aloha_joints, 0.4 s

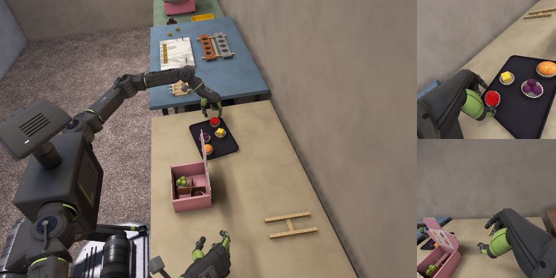R joints 86 84 -68 92 142 -49 9, 493 -343 218, 13 86 -49, 97 0 26, 24, tips 15 20 124, 15 74 125, 6 44 74, -10 40 66, -21 39 59. L joints 96 58 -87 71 107 -60 -8, 599 335 64, -2 -21 -98, -92 38 -7, 31, tips 15 -15 124, 15 -78 126, 6 -43 74, -10 -40 66, -22 -39 60. Torso joints 221. Base. Camera 481 -704 923, 6 72 -69, 98 -16 -8
[1.679, 1.011, -1.515, 1.247, 1.876, -1.050, -0.146, 0.33, 0.015, -0.015, 0.124, 0.015, -0.078, 0.126, 0.006, -0.043, 0.074, -0.010, -0.040, 0.066, -0.022, -0.039, 0.060, 1.502, 1.474, -1.185, 1.602, 2.483, -0.851, 0.151, 0.25, 0.015, 0.020, 0.124, 0.015, 0.074, 0.125, 0.006, 0.044, 0.074, -0.010, 0.040, 0.066, -0.021, 0.039, 0.059, 0.221, 0.000, 0.000, 0.000]

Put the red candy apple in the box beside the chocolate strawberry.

[1.675, 1.007, -1.514, 1.233, 1.874, -1.047, -0.157, 0.32, 0.015, -0.014, 0.124, 0.015, -0.079, 0.126, 0.006, -0.043, 0.074, -0.010, -0.041, 0.066, -0.021, -0.039, 0.059, 1.501, 1.474, -1.185, 1.602, 2.484, -0.852, 0.151, 0.25, 0.014, 0.020, 0.124, 0.015, 0.074, 0.125, 0.006, 0.044, 0.074, -0.010, 0.041, 0.066, -0.021, 0.039, 0.060, 0.221, 0.000, 0.000, 0.000]
